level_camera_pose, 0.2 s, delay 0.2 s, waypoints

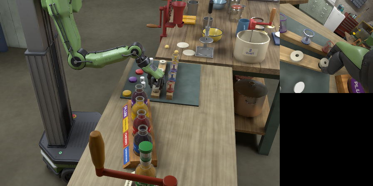R 77 883 1256, 0 100 0, 92 0 -39, 17, tips 15 24 124, 16 69 125, 7 43 69, -10 40 61. Base. Camera 941, 0 59 81, 100 1 0
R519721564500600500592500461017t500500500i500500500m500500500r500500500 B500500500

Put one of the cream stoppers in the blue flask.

R519709548500600500580500440003t501512497i501488497m500500496r500501496 B500500499
